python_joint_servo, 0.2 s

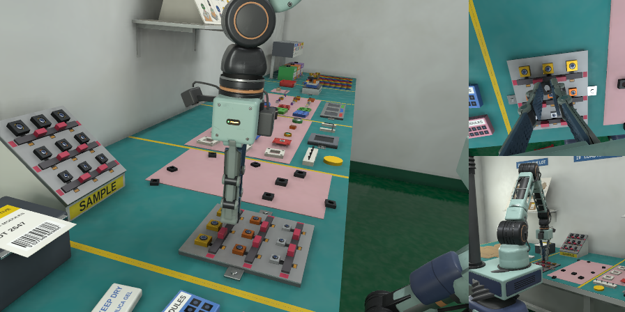R joints -25 36 1 102 0 42 17, 480 217 54, 0 0 -100, 15 -99 0, 17. Torso joints 307. Base. Camera 330 708 330, 28 -90 -34, -94 -32 8
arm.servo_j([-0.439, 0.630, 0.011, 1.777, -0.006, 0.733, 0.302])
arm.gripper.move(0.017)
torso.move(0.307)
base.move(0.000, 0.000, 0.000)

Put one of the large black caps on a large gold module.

arm.servo_j([-0.492, 0.705, -0.012, 1.649, 0.018, 0.777, 0.421])
arm.gripper.move(0.015)
